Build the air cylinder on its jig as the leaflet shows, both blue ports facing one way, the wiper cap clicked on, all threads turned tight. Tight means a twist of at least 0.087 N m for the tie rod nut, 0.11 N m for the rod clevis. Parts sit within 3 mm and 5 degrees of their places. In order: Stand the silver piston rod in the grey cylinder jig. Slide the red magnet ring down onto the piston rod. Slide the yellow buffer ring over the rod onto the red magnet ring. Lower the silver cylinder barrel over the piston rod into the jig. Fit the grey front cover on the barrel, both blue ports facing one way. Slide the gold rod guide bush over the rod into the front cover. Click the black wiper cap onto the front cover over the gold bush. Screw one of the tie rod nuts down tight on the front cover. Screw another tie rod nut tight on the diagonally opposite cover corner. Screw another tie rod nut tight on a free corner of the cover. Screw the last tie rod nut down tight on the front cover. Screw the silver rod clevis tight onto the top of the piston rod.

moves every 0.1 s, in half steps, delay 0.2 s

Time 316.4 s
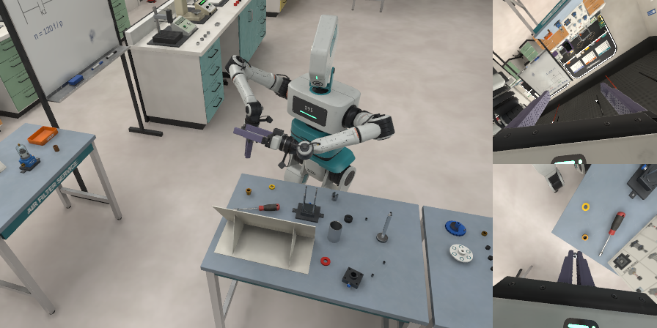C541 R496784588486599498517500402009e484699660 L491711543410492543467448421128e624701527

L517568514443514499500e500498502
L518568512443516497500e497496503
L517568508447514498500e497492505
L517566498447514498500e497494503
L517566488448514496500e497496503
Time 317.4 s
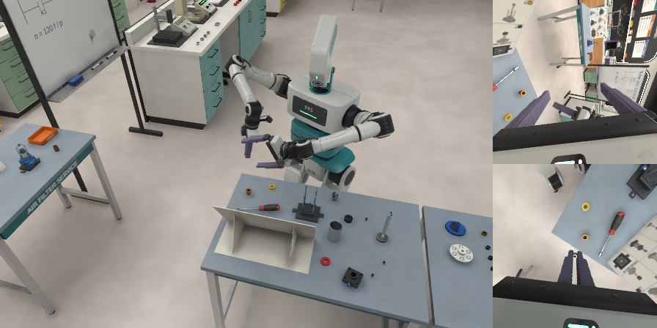C541 R496784588486599498517500402009e484699660 L501749545425549545456413522128e624700528

L504508493e500498500
Le500500500
hold
hold
hold
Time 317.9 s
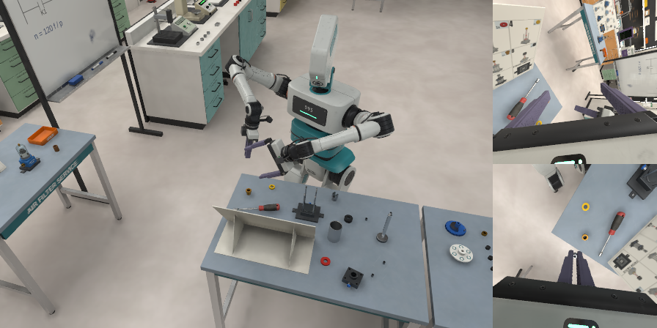C541 R496784588486599498517500402009e484699659 L503754541428557540457418538128e624700528

hold
L498500501
hold
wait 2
L512526476474508498500e500496502
L521550455450514495500e502500500
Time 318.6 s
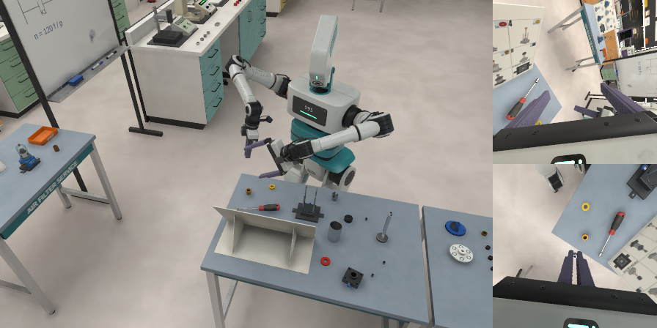C541 R496784588486599498517500402009e484699660 L503754541428557540456418538128e623699529

L525550461453516491500e502504499
L529542474465518490500
L540540487475520484500e500502498
L550542495478522479500e500502498
L559544495479524477500
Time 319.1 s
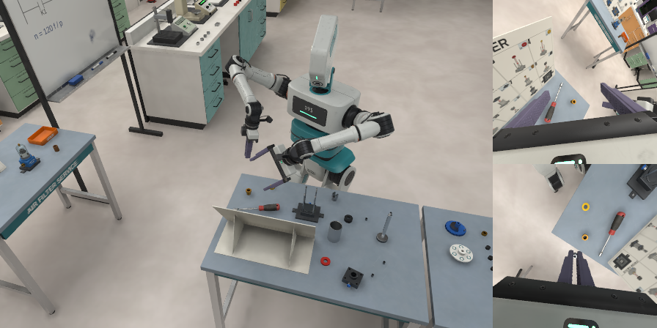C541 R496784588486599498517500402009e484699660 L509765533437573527460440570128e624700528

L564542490479526475500e500504498
L567538487480526473500e499504498
L568536481480524473500e499504498
L569530477482522473500e499506496
L569524475484522472500e498500500
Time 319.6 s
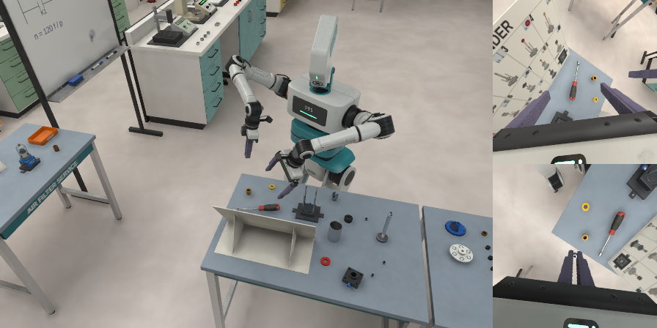C541 R496784588486599498517500402009e484699660 L527776530463590522468465588128e624700528

L566518474484520474500e495496503
L562516473484518474500e498502500
L564512472485518474500e496502499
L565508468485518474500e496498501
L563502467486516472500e499504498
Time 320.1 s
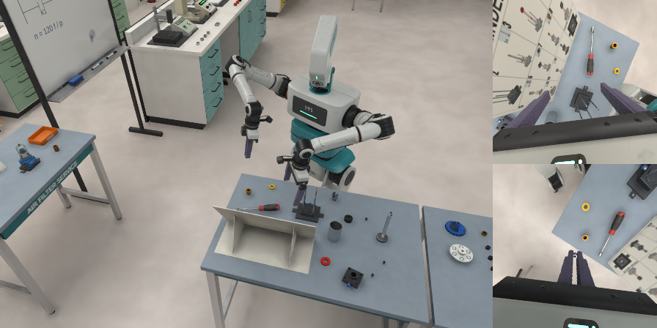C541 R496784588486599498517500402009e484699660 L545782523490599511480487597128e625701527

L558500470487514475500e497506497
L535500481491508484500e498502500
L512500494e498498501
hold
hold
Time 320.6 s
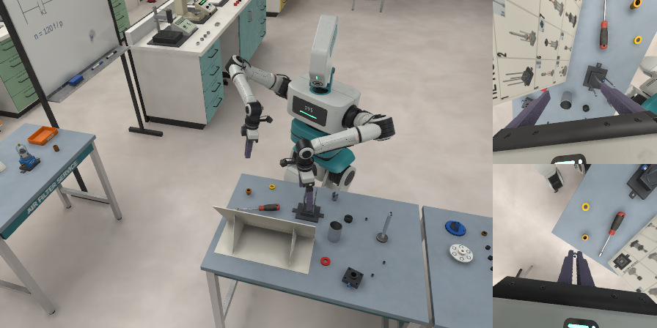C541 R496784588486599498517500402009e484699660 L559783515510599501491500600128e625702527

hold
hold
hold
L500502498
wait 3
L530498497500494502500
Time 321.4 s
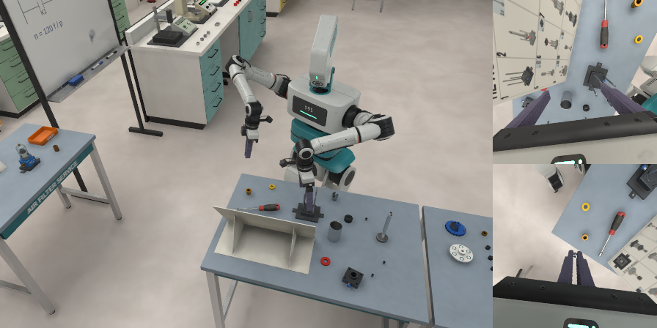C541 R496784588486599498517500402009e484699660 L559783515511599501491500600128e624701527

L555498492500488502500
L543498493e537488507
Le502472517
Le484466523
Le482466525
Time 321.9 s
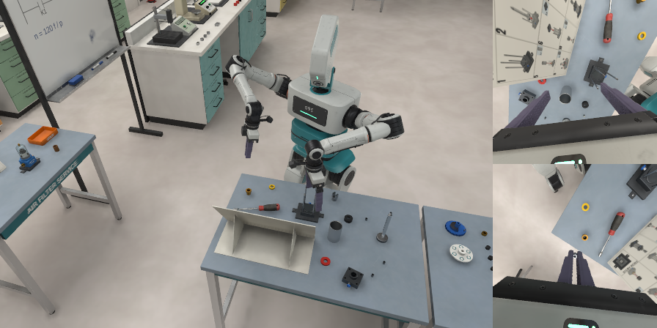C541 R496784588486599498517500402009e484699660 L567783514509600501485500599128e633700528

L526498496498494500460
L577494487498482501460e587514495
L617490482497474503460e635534494
L630490479497474503500e639532513
L630488481500474502460e629534528
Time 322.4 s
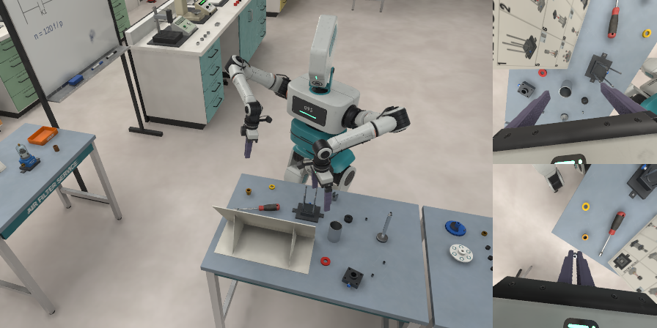C541 R496784588487599498517500402009e484699660 L578782512508600501476501597121e639696531

L627488482500472502460e627558529
L613490483498476501460
L581496488498484500460
L560498491501488496500
L553496492501488496500
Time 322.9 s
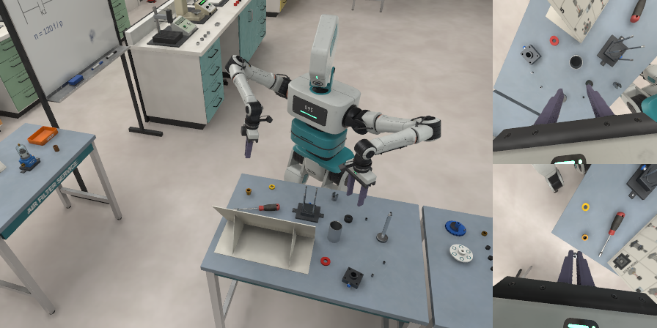C541 R496784588486599498517500402009e484699660 L610779507502600500454501589047e675711537

L553496492499488498500e531538515
L555498492498490500500e531518526
L561498492500488500500e534474547
L570500489500484500500e531440563
L574500490500484500500e528446564
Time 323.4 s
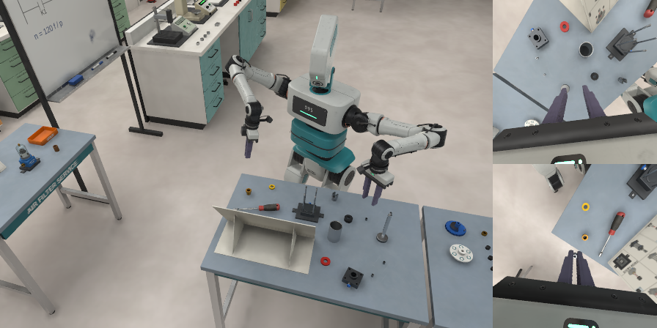C541 R496784588486599498517500402009e484699660 L624778505502600500445501584039e686724541

L576508489500482502500
L581522486498478501500
L562530490498482501500
L528532496500490500500
L506526499
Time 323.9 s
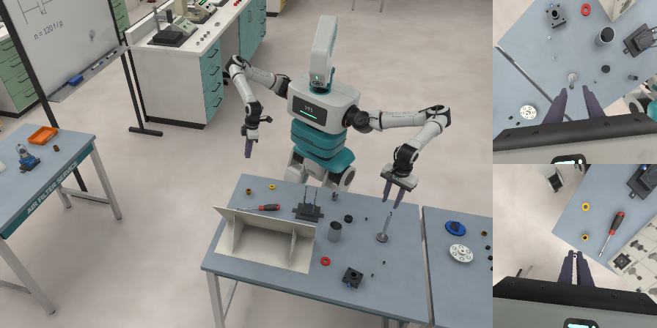C541 R496784588486599498517500402009e484699660 L645782502500600500431500572039e694712558

L502518500
L500508500
L500504500
hold
hold
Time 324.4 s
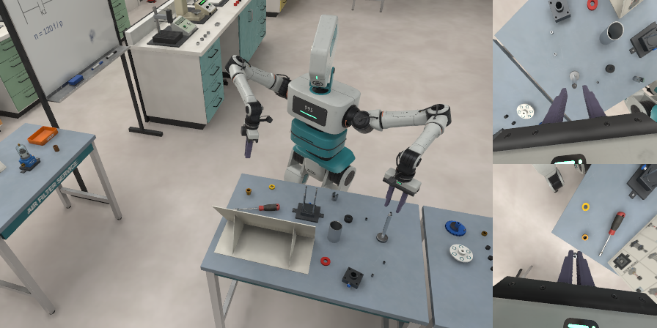C541 R496784588486599498517500402009e484699660 L647787502500600500429500571039e695712560

L500502500
L502518500
L502538500
L500548498
L500552500
L500554500
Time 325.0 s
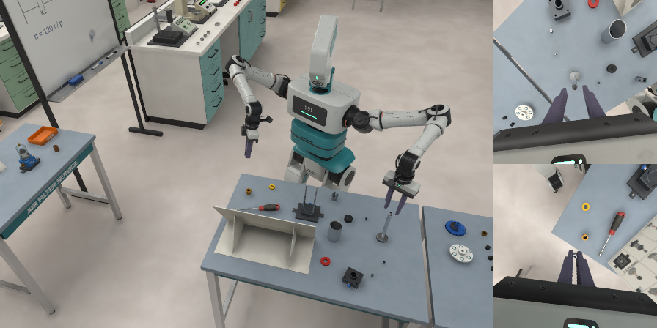C541 R496784588486599498517500402009e484699660 L648791502500600500429500571039e695712559

L500552500
L500540500
L500526500500500500461
L500514500
L500506500
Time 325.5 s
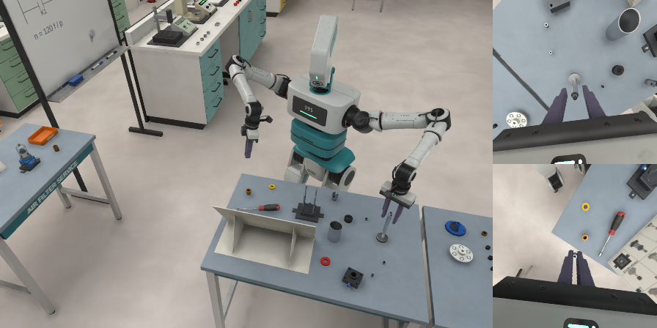C541 R496784588486599498517500402009e484699660 L648806502500600500429500571039e694715556

L500502500
hold
hold
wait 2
L500482500
L495462503500504500500
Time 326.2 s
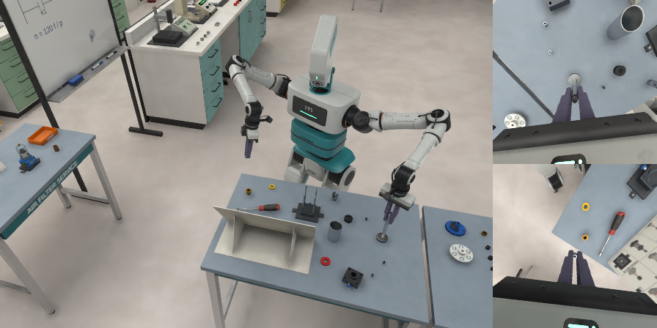C541 R496784588486599498517500402009e484699660 L648807502500600500429500571015e694715556

L475442513498514500500
L449430525500524500500
L428426537500530500500
L416432542500532502500e492520473
L411438547501534502500e484540453
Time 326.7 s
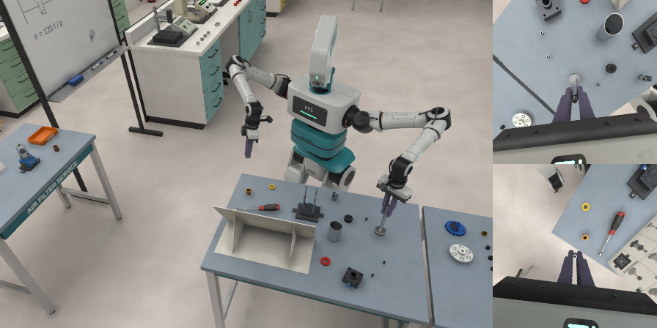C541 R496784588486599498517500402009e484699659 L642796505501600500437500577015e694714557

L412442545501532502500e472554436
L433460534500522502500
L459476519500514502500
L472482514501510502500e479540466
L473484512502508500500e478524470
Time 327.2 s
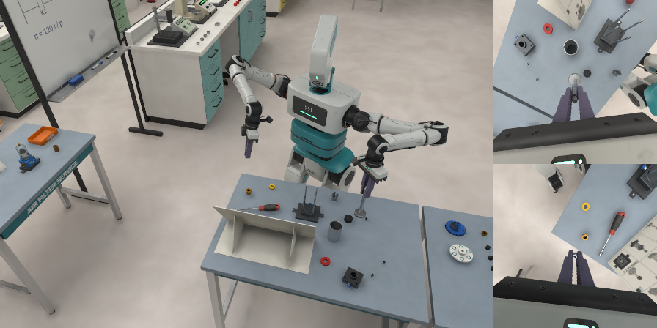C541 R496784588486599498517500402009e484699659 L620780516501600499461501592015e688724544

L473484512500508500500
L472484514500510500500
L465478517500512502500
L442466530500520502500
L414454542500530502500
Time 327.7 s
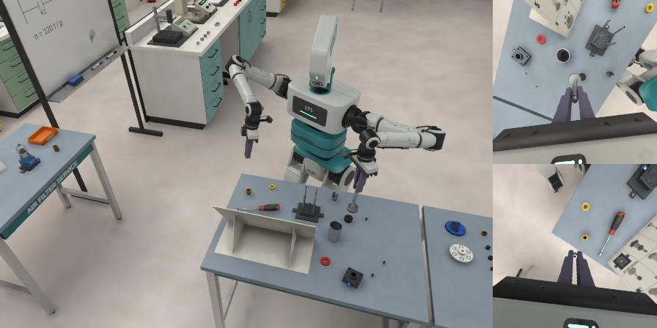C541 R496784588486599498517500402009e484699659 L612776520501600500470500595015e683723539

L400450551500534500500
L396452552500536502500
L398458552499538504500
L402464551500538502500e409450502
L414478544500534502500e419478487
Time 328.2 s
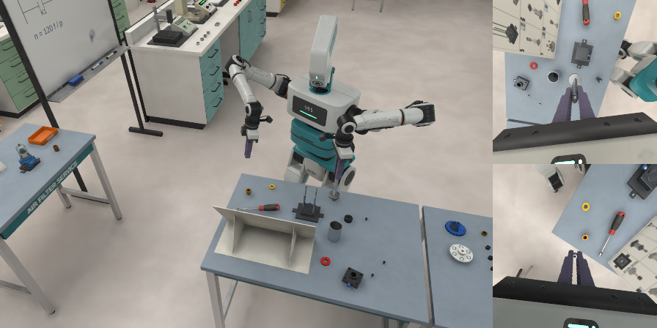C541 R496784588486599498517500402009e484699659 L590765531501600500497500600015e664694541

L430494535501530502500e437500477
L461508520501520502500e463508481
L485516505500508502500
L496512499500502502500
L500506500500502500500
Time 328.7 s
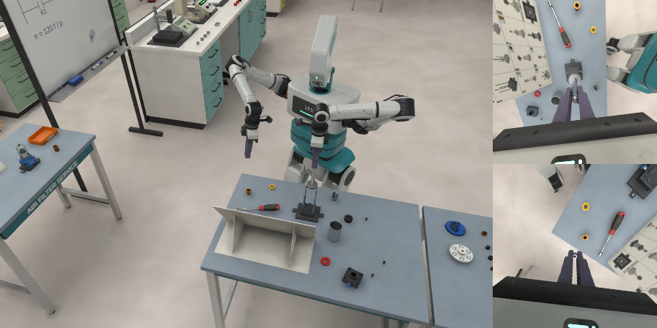C541 R496784588486599498517500402009e484699659 L569762542501600500526500596015e644688538

L500502500
hold
hold
L500498500
hold
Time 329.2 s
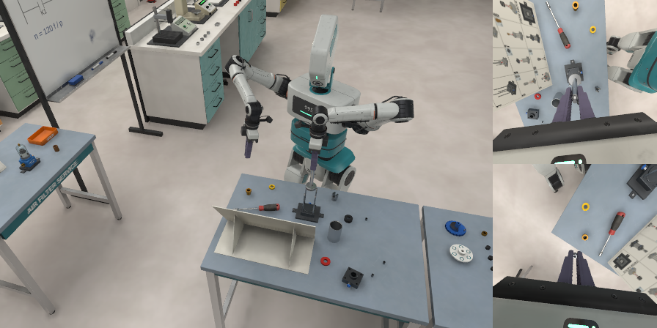C541 R496784588486599498517500402009e484699659 L569764542500600500528500596015e643689537

hold
L501516496
L504536493
L503558495
L500574498
L500582500
L500580500e484536472
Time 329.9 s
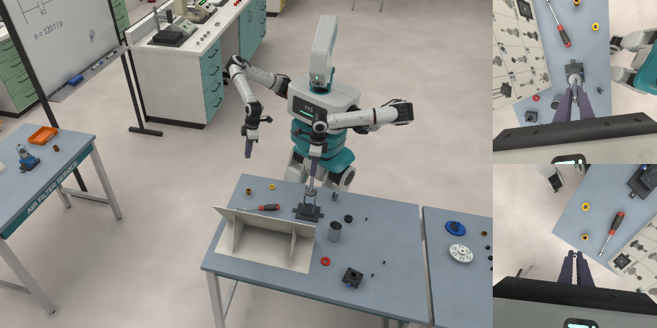C541 R496784588486599498517500402009e484699660 L569774541500600500528500596015e643691535

L500572500e487546466
L500564500e487534475
L501544502
L501524502
L500508500
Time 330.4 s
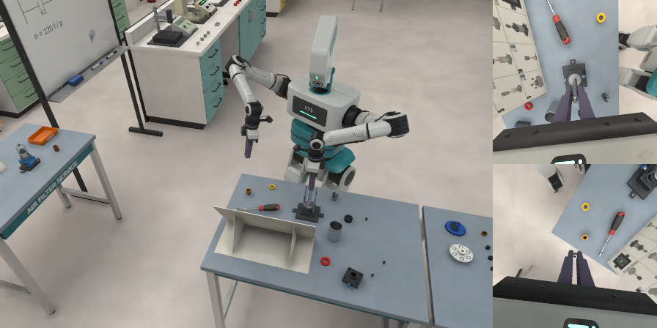C541 R496784588486599498517500402009e484699660 L569795541500600500528500596015e638700528

hold
L500500500
hold
L500502500500500500522
hold
hold
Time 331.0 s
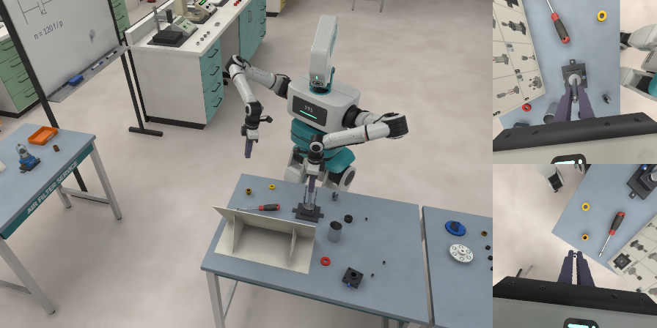C541 R496784588486599498517500402009e484699660 L569797541500600500528500596015e637700528

hold
hold
hold
L500496500
L500482500
L500464500
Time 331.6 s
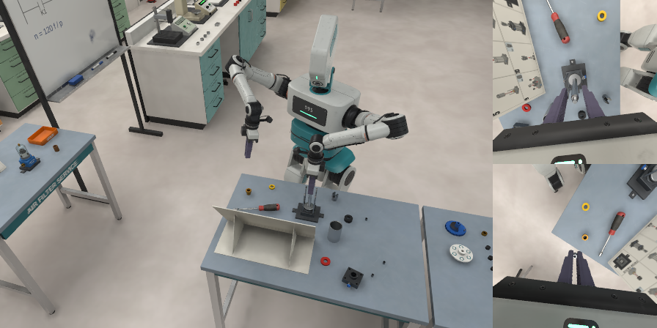C541 R496784588486599498517500402009e484699660 L569797541500600500528500596037e637701528

L500440500
L500424498500498500500
L509432490500492500500
L518450477500486500528
L537470453500476500500e547514501
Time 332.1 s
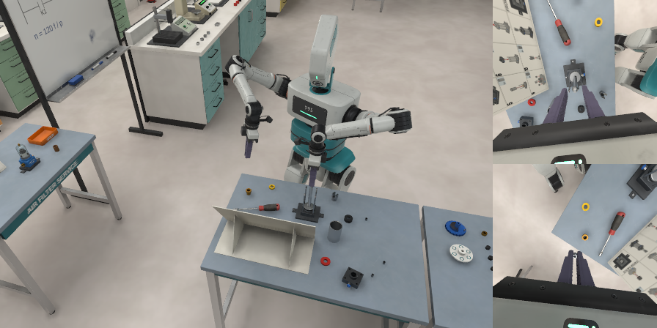C541 R496784588486599498517500402009e484699660 L569783541500600500527500596037e641697531

L555484431500466498500e563530496
L564496418500462498500
L564502420500462498500
L552502436498468500500
L537500455498478500500
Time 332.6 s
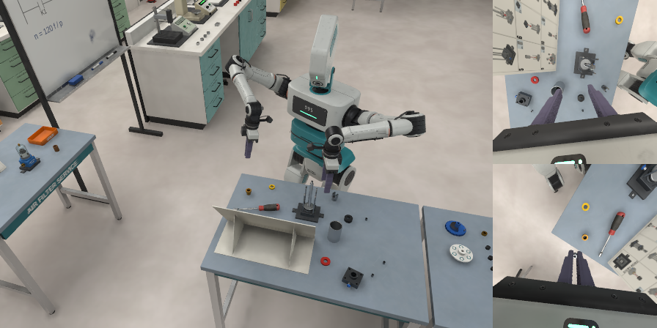C541 R496784588486599498517500402009e484699660 L582777525500600501499499600065e655702531

L518500475499488498500
hold
L500500498
hold
hold
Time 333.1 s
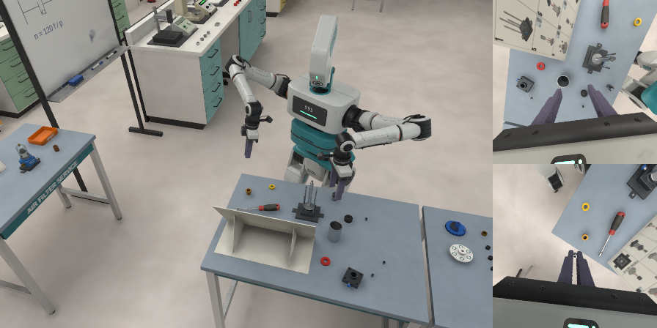C541 R496784588486599498517500402009e484699660 L589777516500600500484500599065e662706532

L500500498500498500500
L506498493498494501500
L512496484498488501500
L518494477498482501500
L523492470497476503500
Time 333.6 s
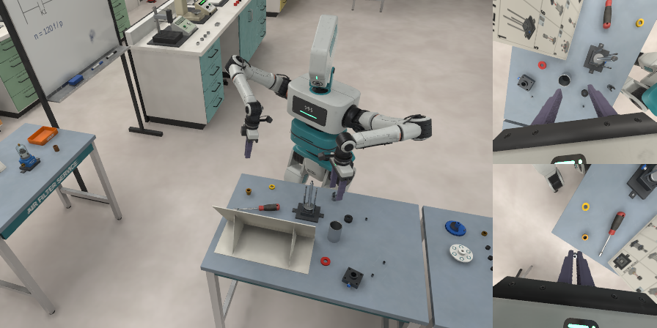C541 R496784588486599498517500402009e484699660 L590777515499600499481501598065e663706532

L529490464497470505500e526510510
L534490459497464505500e528508513
L541492454497458505500e532516513
L546496453499454506500e534524512
L550498454501450506500e534528512
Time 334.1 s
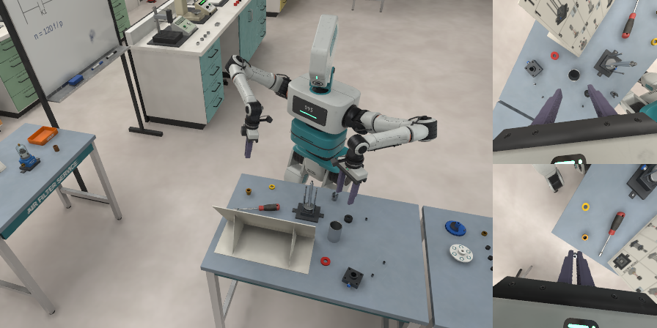C541 R496784588486599498517500402009e484699660 L599774504495600496450501587065e672711535

L554502455500448508500e534530512
L553508457502446509500e532534512
L550516460506444508500e527544506
L547522464508444508500e522548503
L543528467508444508500e518548502
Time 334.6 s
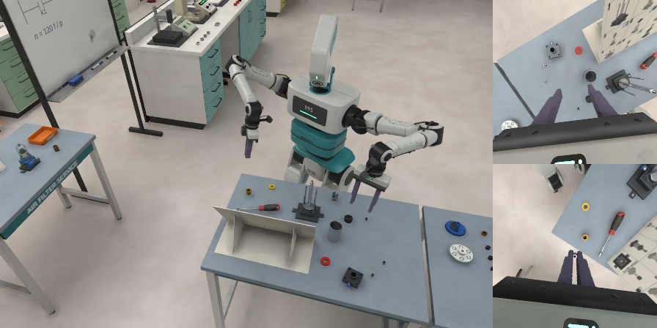C541 R496784588486599498517500402009e484699660 L612775493490599494417494555065e680718538

L533534473511444507500e511550498
L524540477513448505500e502552492
L513544478514450503500e496552489
L502544482514452503500e487550485
Re500498500 L491542486514456501500e482550481
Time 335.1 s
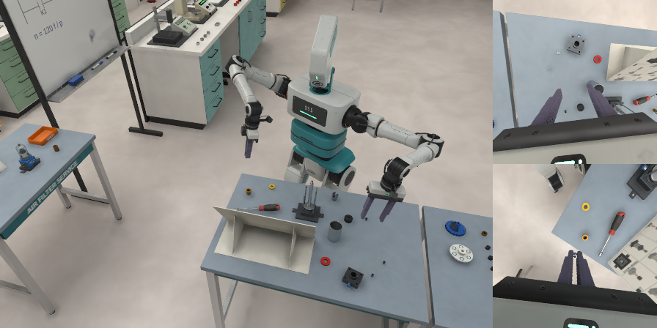C541 R496784588486599498517500402009e484699660 L621784484484599499401484505065e684733537

L483538486515458499500e474548478
L473534485513460497500e465542473
L466532488512464494500e461530473
L464522488510466494500e457520472
L462512487506470493500e457514474
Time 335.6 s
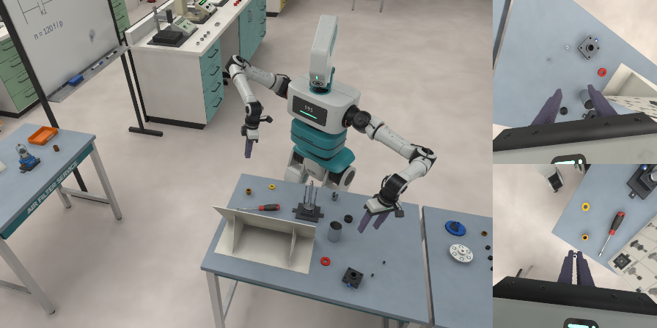C541 R496784588486599498517500402009e484699660 L617795481483598506408487463065e678746532

L462508487504474491500e456508476
L462502485502474490500e454500475
L466496486500476490500e458494478
L470492487498480491500e463490481
L472488487496482491500e465490484
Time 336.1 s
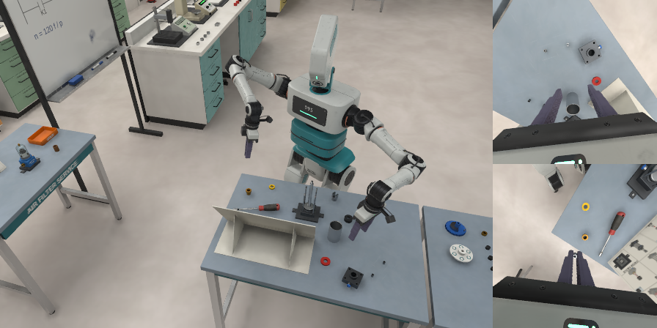C541 R496784588486599498517500402009e484699659 L606797477490599507422496438065e665750524

L476486486496482491500e468486487
L480486487496484493500e474490490
L484486490496488493500e479490493
L487488493495492495500e483492494
L492490492495492497500e489492495
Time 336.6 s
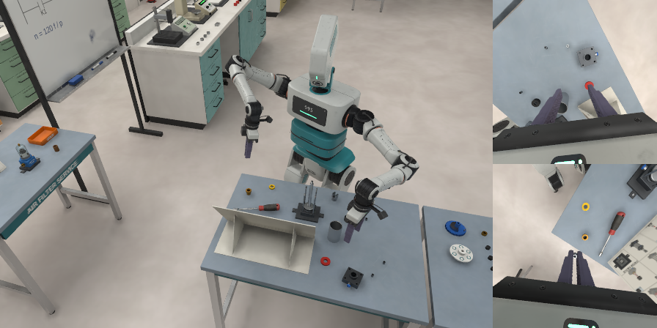C541 R496784588486599498517500402009e484699659 L600794473497600503433500426065e656747520

L495494495e493492496
hold
L498500500500500500500
L500500502
hold
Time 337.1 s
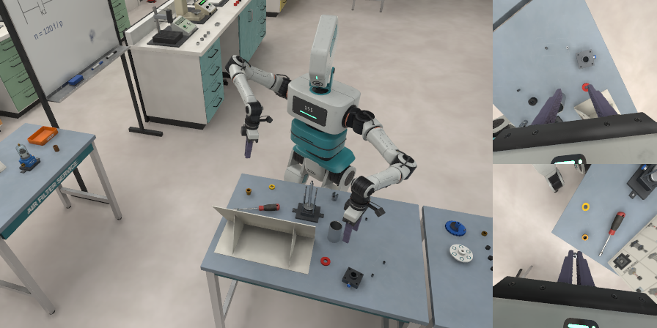C541 R496784588486599498517500402009e484699660 L598792472500600500436500423065e653745519

L500500500
L492512500500496500500
L478530499501488502500
L459552501501480504500
L440572501503472505500
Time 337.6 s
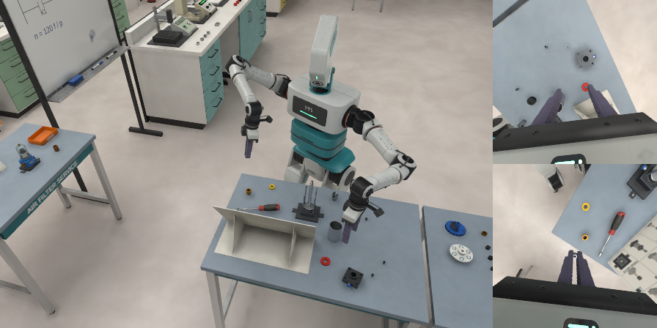C541 R496784588486599498517500402009e484699660 L596794472500600500438500421065e653745519

L434584501503468505500
L440590501503468505500
L457584500503476505500
L475572500501486504500
L488554499500492502500
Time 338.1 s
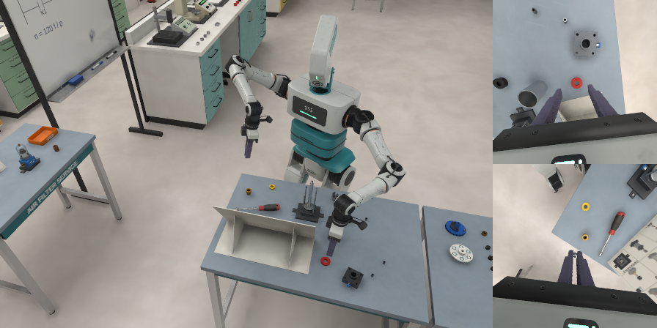C541 R496784588486599498517500402009e484699660 L581816472495600503462501408065e643753518

L496536499
L500522500
L500514500
L500506500
hold
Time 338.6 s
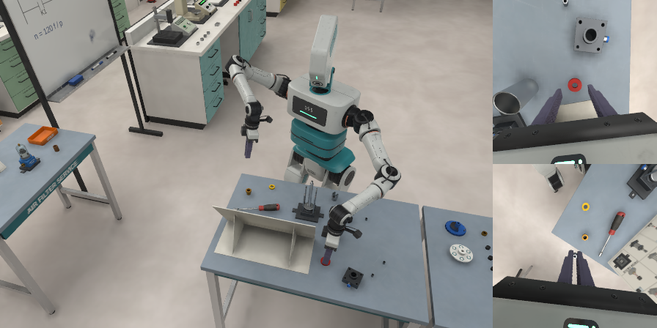C541 R496784588486599498517500402009e484699660 L579827472494600503467501406065e641758518

L500500500
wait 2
L500514500
L500536500500500502500
L500544500
L500536500500500500460
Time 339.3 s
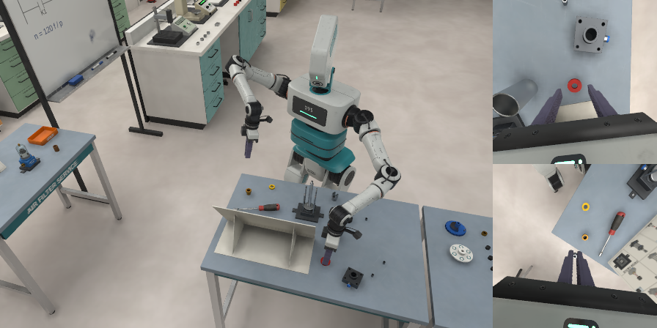C541 R496784588486599498517500402009e484699660 L579829472494600503467500406065e640759519

L500524500500500500460
L500512500500500500460
L500506500
L500502500500500500460
L500502500500500500460
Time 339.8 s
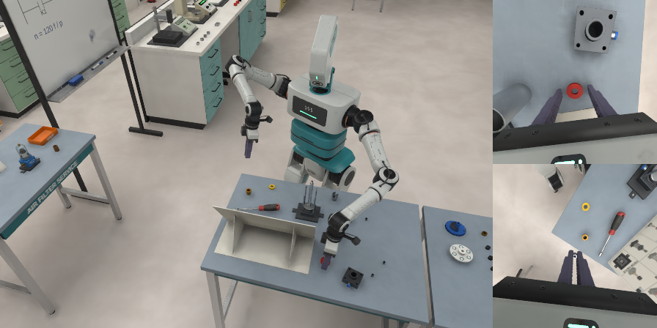C541 R496784588486599498517500402009e484699660 L579837472493600503467500406055e640762519

hold
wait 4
L502480500
L504458501498502500500
L510438509498510500500
L524428520500520500500
